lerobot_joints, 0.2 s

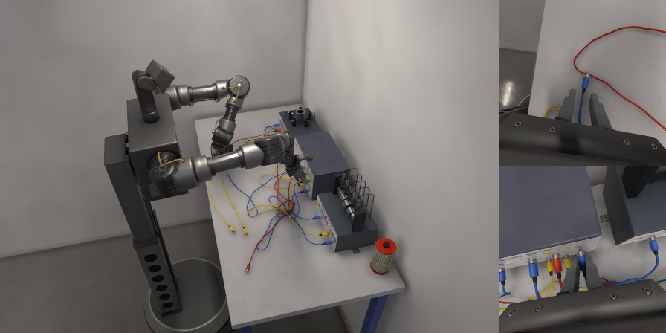R joints 98 4 -125 79 -53 -12 -11, 659 -89 117, 45 -3 -89, -4 -100 1, 13. L joints 95 -1 -137 131 -74 -13 119, 335 239 64, 8 45 -89, 99 -16 1, 26. Torso joints 937. Base. Camera 134 -1316 1413, 16 72 -67, 97 -25 -4
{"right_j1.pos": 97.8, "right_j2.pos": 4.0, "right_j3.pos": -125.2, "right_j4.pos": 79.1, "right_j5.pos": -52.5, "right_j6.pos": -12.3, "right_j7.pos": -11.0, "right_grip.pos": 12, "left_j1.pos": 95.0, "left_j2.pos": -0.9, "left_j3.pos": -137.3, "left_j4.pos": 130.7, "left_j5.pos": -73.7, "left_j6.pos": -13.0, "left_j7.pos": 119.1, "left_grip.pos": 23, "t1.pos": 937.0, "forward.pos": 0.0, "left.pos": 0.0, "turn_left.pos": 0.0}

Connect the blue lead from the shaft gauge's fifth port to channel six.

{"right_j1.pos": 95.9, "right_j2.pos": 3.9, "right_j3.pos": -124.2, "right_j4.pos": 73.6, "right_j5.pos": -51.1, "right_j6.pos": -12.6, "right_j7.pos": -15.3, "right_grip.pos": 0, "left_j1.pos": 94.9, "left_j2.pos": 0.0, "left_j3.pos": -137.3, "left_j4.pos": 129.0, "left_j5.pos": -73.3, "left_j6.pos": -12.6, "left_j7.pos": 116.5, "left_grip.pos": 23, "t1.pos": 937.3, "forward.pos": -0.2, "left.pos": 0.0, "turn_left.pos": 0.0}
